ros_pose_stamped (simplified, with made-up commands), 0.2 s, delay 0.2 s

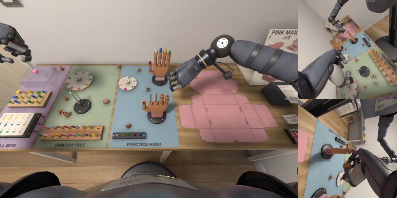R 481 -105 172, 35 46 -82, -79 61 0, 5, tips 18 32 106, 18 61 108, 7 44 67, -10 41 59, -22 40 53. L 440 410 323, 0 0 -100, -9 100 0, 14, tips 17 -26 106, 17 -68 108, 7 -44 74, -10 -40 66, -21 -39 60. Base. Head 0 56. Camera 122 0 588, 56 0 -83, 0 -100 0
right_pose: {position: {x: 0.4809, y: -0.1049, z: 0.1719}, orientation: {x: -0.421, y: 0.855, z: 0.134, w: 0.273}}
right_gripper: {position: 0.0053}
right_thumb: {thumb_x: 0.0177, thumb_y: 0.0320, thumb_z: 0.1061}
right_index: {index_x: 0.0184, index_y: 0.0609, index_z: 0.1078}
right_middle: {middle_x: 0.0067, middle_y: 0.0437, middle_z: 0.0669}
right_ring: {ring_x: -0.0103, ring_y: 0.0413, ring_z: 0.0588}
right_little: {little_x: -0.0217, little_y: 0.0403, little_z: 0.0535}
left_pose: {position: {x: 0.4403, y: 0.4096, z: 0.3235}, orientation: {x: -0.044, y: 0.999, z: -0.001, w: 0.002}}
left_gripper: {position: 0.0144}
left_thumb: {thumb_x: 0.0172, thumb_y: -0.0261, thumb_z: 0.1062}
left_index: {index_x: 0.0172, index_y: -0.0676, index_z: 0.1076}
left_middle: {middle_x: 0.0066, middle_y: -0.0435, middle_z: 0.0741}
left_ring: {ring_x: -0.0098, ring_y: -0.0400, ring_z: 0.0658}
left_little: {little_x: -0.0211, little_y: -0.0389, little_z: 0.0596}
base: {forward: 0.0000, left: 0.0000, turn_left: 0.000}
head: {pan: -0.002, tilt: 0.978}

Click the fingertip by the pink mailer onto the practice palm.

right_pose: {position: {x: 0.4271, y: -0.0752, z: 0.2020}, orientation: {x: -0.633, y: 0.713, z: 0.197, w: 0.226}}
right_gripper: {position: 0.0021}
right_thumb: {thumb_x: 0.0177, thumb_y: 0.0336, thumb_z: 0.1051}
right_index: {index_x: 0.0190, index_y: 0.0572, index_z: 0.1063}
right_middle: {middle_x: 0.0067, middle_y: 0.0437, middle_z: 0.0668}
right_ring: {ring_x: -0.0105, ring_y: 0.0414, ring_z: 0.0587}
right_little: {little_x: -0.0213, little_y: 0.0403, little_z: 0.0534}
left_pose: {position: {x: 0.4401, y: 0.4094, z: 0.3234}, orientation: {x: -0.044, y: 0.999, z: -0.001, w: 0.002}}
left_gripper: {position: 0.0145}
left_thumb: {thumb_x: 0.0171, thumb_y: -0.0266, thumb_z: 0.1062}
left_index: {index_x: 0.0171, index_y: -0.0676, index_z: 0.1075}
left_middle: {middle_x: 0.0066, middle_y: -0.0436, middle_z: 0.0742}
left_ring: {ring_x: -0.0099, ring_y: -0.0399, ring_z: 0.0657}
left_little: {little_x: -0.0209, little_y: -0.0389, little_z: 0.0597}
